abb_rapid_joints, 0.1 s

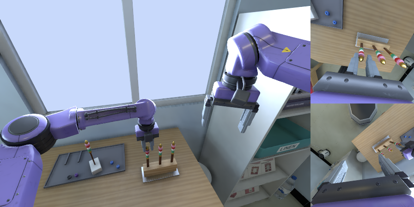R joints 140 24 69 80 90 125 -172, 478 -100 449, 0 0 -100, 0 100 0, 94. L joints 110 38 72 93 -41 -102 -70, 530 156 216, -2 -2 -100, 46 -89 1, 25. Torso joints 719. Base. Camera 138 22 699, 83 21 -51, 24 -97 0
T_ROB_R: MoveAbsJ [139.8,24.3,68.7,79.9,89.8,124.6,-172.5], vmax, fine, tool0;
T_ROB_R: g_MoveTo 94.0;
T_ROB_L: MoveAbsJ [110.0,38.0,72.2,92.5,-41.3,-101.6,-69.7], vmax, fine, tool0;
T_ROB_L: g_MoveTo 24.8;
Set_torso [718.5];
Set_base [0.0,0.0,0.0];

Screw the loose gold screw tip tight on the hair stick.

T_ROB_L: MoveAbsJ [113.2,37.6,68.4,94.0,-42.1,-98.0,-54.7], vmax, fine, tool0;
